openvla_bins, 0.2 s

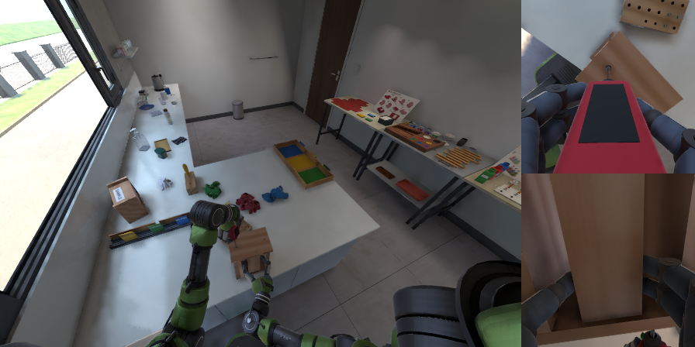R -32 399 813, -36 -64 68, -93 25 -26, 53, tips 0 -35 145, 12 35 146, -12 35 146. L -112 240 700, 0 72 69, 58 -56 59, 35, tips 0 27 144, 12 -26 146, -12 -24 146. Base. Head -6 43. Camera 1850, 0 -73 -69

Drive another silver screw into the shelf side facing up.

128 128 128 128 128 128 77 128 128 128 128 128 128 128 128 128 128 128 129 128 128 128 41 128 128 128 128 128 128 128 128 128 128 128 128 128 128
